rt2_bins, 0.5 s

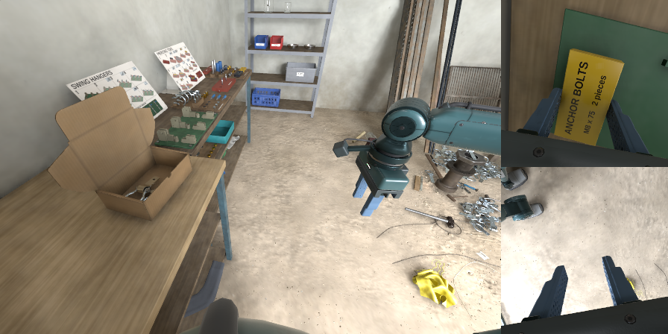R 403 -307 170, 0 1 -100, 98 -18 0, 44. L 212 810 60, 3 11 -99, -30 -95 -12, 55. Base. Camera 114 -10 538, 77 -9 -63, -12 -99 0

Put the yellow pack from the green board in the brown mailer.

0 128 128 128 128 128 128 153 168 58 170 126 129 135 146 128 128 128
